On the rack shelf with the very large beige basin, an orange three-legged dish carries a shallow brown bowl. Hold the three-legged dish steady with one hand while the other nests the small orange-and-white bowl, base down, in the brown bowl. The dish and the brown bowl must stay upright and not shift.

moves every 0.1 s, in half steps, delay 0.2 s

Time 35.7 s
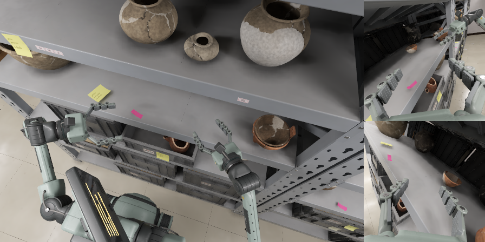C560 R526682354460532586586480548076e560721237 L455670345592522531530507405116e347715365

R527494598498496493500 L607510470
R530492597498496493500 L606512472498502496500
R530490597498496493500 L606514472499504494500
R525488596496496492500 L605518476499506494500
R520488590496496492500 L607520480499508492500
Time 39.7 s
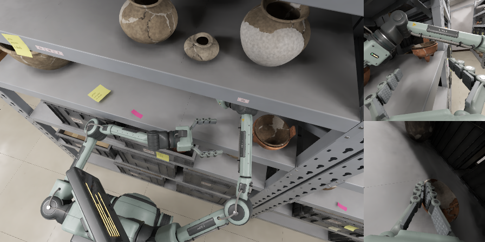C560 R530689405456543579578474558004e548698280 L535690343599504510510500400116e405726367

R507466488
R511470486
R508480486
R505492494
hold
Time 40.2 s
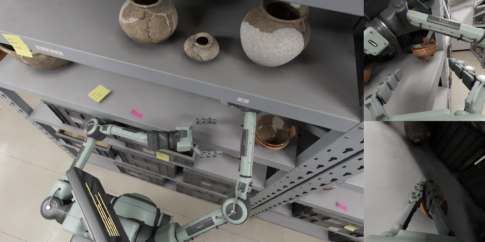C560 R531681402456543579578474557007e546695280 L535690343599504510510500400116e405726367

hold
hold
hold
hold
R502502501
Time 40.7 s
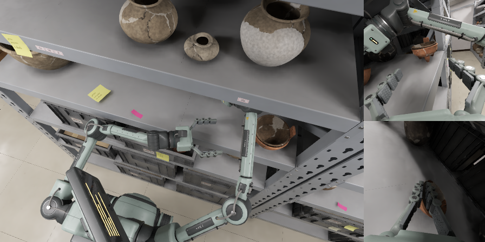C560 R531681402456543579578474557008e546696280 L535690343599504510510500400116e405726367

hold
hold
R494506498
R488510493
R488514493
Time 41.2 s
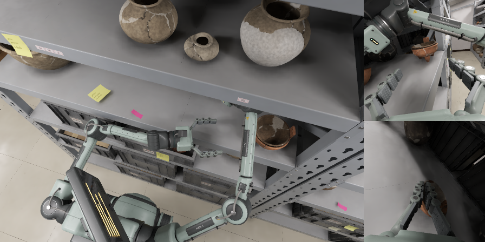C560 R530682402456543579578474558004e546696279 L535690343599504510510500400116e405726367

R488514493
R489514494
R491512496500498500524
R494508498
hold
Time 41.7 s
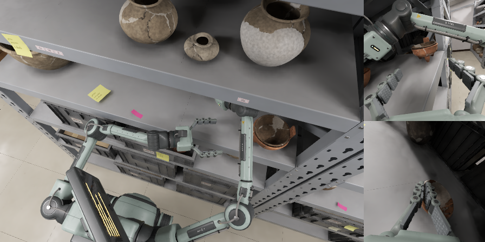C560 R528685400456543579577474558004e548697276 L535690343599504510510500400116e405726367

hold
hold
hold
R500502500
R498510503
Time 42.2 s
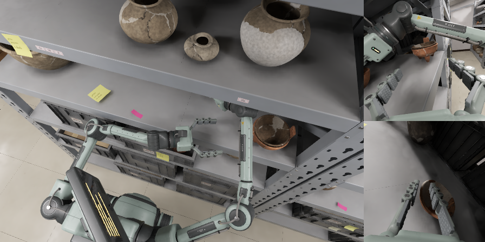C560 R527686400455543579577474558030e548697276 L535690343599504510510500400116e405726367

R494516508
R493520512
R494520511
R496512505
hold
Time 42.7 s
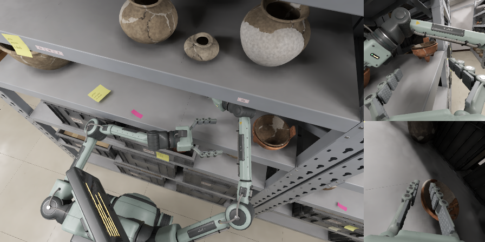C560 R526690402455543579577474558030e549698277 L535690343599504510510500400116e405726367

hold
R500500500500500500470
hold
hold
hold
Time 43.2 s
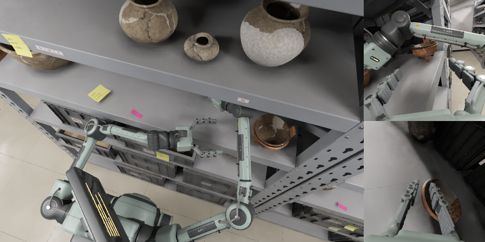C560 R526690402455543579577474558026e549698276 L535690343599504510510500400116e405726367

hold
hold
hold
hold
R500492500
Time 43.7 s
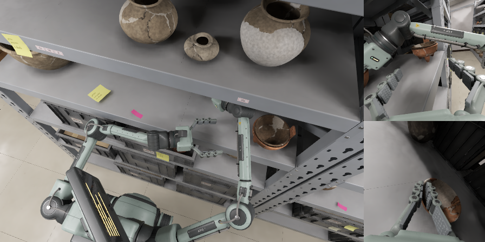C560 R526690402455543579577474558008e549698276 L535690343599504510510500400116e405726367

R500480500
R504468495e496496505
R507464488
R511472486 L500500500
R508478489
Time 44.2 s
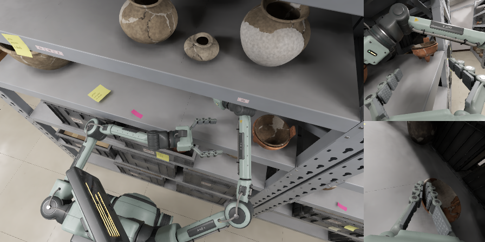C560 R527684401455543579577474558007e548697277 L535690343599504510510500400116e405726367

R505488494
hold
hold
hold
hold
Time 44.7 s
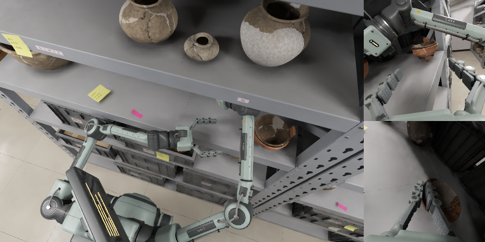C560 R528682400455543579577474558007e548696277 L536690343599504510510500400116e405726368

hold
R498498499
hold
hold
R501498498
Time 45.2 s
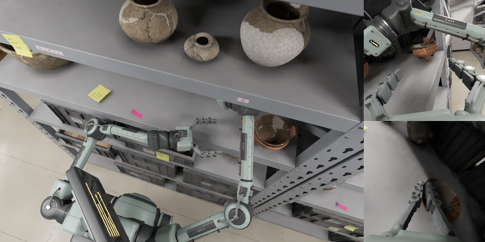C560 R528682400455543579577474558007e548696277 L535690343599504510510500400116e405726368

hold
R502496497
R508492489504502501500
R519486474506506505500
R536476452511510508500
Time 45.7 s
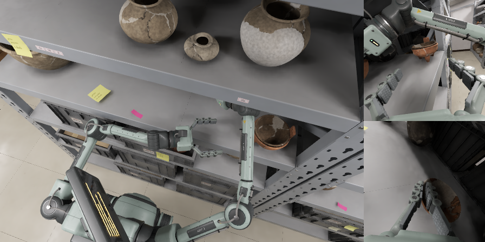C560 R529682399456542579578474557007e548697275 L535690343599504510510500400116e405726368

R549466432514512511500
R557460420516514512500
R561460418516516509500 L503500500
R560460417514518508500 L513500500
R560462417514518508500 L527500500
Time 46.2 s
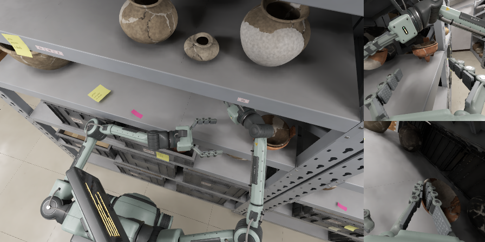C560 R542673381463527589587475543007e555704256 L536690343599504510510500400116e405726367

R560466417512518504500e514544445 L546500502
R561472418509518502500 L560502503
R560482423504516501500 L568502503498500499500
R556492425502516501500 L568500503
R554502431498518499500 L568502503
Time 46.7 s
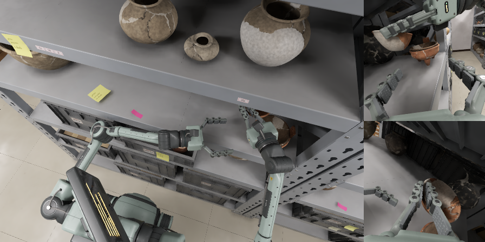C560 R559665358479516596594476525007e559715241 L549690344599504510510500400116e416725362

R550506437497516498500 L563502502
R539506452497512498500 L550500503e537486470
R527504468497508498500 L533500502501500498500
R512502484 L516500502
hold
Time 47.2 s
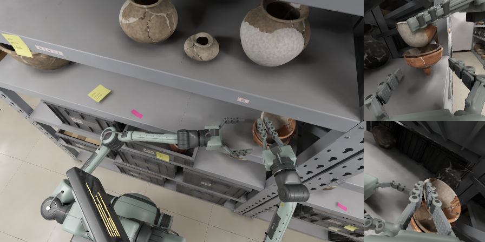C560 R571666342492518598596476513007e560723234 L565691345600503509509500400116e427723354

hold
hold
R498498499
hold
hold
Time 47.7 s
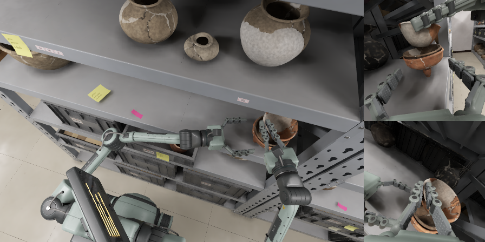C560 R571666342492519598596476513007e560723234 L565691345600503509509500400116e427723354

R498498499
hold
hold
L513500502
L525500504
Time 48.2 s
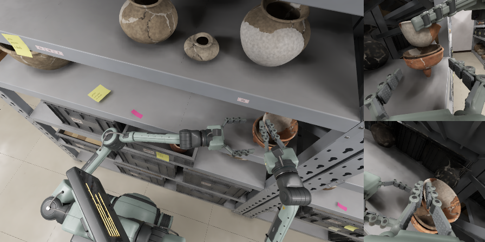C560 R571666342492519598596476513007e560723234 L565691345600503509509500400116e427723354

L532500501
L532500504
L526500502
L519500502
L510500503500498500500
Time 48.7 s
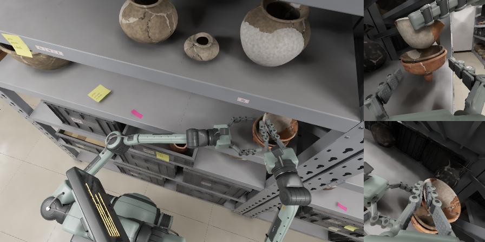C560 R571666342492519598596476513007e560723234 L573691346600503509509500400116e433721348

hold
hold
L498498499500500500486
hold
hold
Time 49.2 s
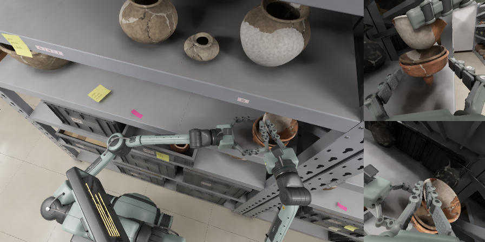C560 R571666342492519598596476513007e560723234 L574691346599503510510500401116e434721347

L500500500
hold
hold
L500500500500500500497
hold
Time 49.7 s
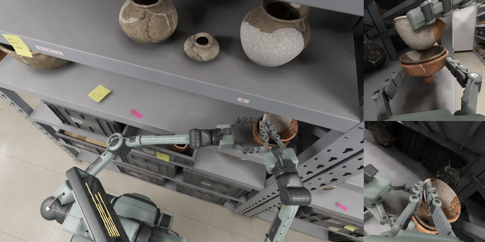C560 R571666342492519598596476513007e560723234 L574691346599503510510500401103e434721347

hold
R500504503496500502500 L501500498500500500494
R502508504490500503500
R502512507486500502500
R501514508485500504500 L498500499
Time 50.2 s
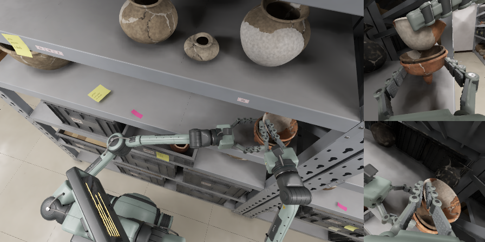C560 R571667342491523597597478514007e559722235 L574691346599503510510500401096e435721347

R503516510485500504500
R502510504490500500500
hold
L500500500500500500503
R500500500500500500500
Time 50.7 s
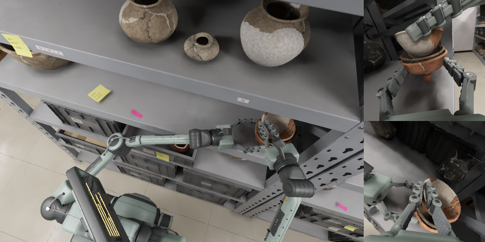C560 R572670344491532594597481516007e558717236 L574691346599503510510500401096e434721347

R503504502494500501500
R506510505490500503500
R507512508488500503500 Le497492500
R508516506486500502500
R506518505489500502500 L500498500
